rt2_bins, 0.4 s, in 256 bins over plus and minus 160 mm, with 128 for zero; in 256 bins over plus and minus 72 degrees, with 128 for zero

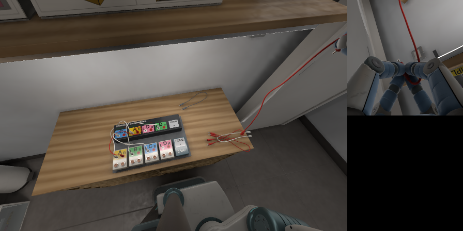R 362 396 569, 32 69 -65, -5 69 72, 5, tips 0 -12 155, 12 0 158, 0 12 157, -11 0 158. Base. Head 78 60. Camera -46 228 695, 10 49 -87, 98 -21 0

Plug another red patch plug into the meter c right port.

0 128 128 128 128 128 128 255 128 128 128 128 128 128 128 128 128 128 128 128 128 128 128 128 128
